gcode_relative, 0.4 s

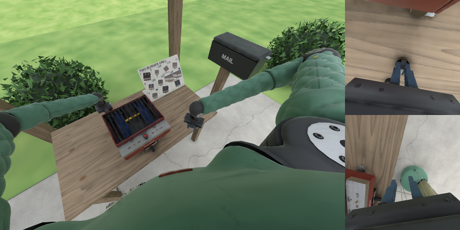R 419 -279 206, 0 0 -100, -71 -70 0, 32. L 892 291 30, 1 0 -100, -18 98 0, 11. Base. Head -21 56. Camera 132 -28 892, 52 -20 -83, -36 -93 0

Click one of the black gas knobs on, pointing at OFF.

T2 G91 G1 X-0.3 Y0.0 Z13.7 A0.0 B0.0 C0.0 S0.2
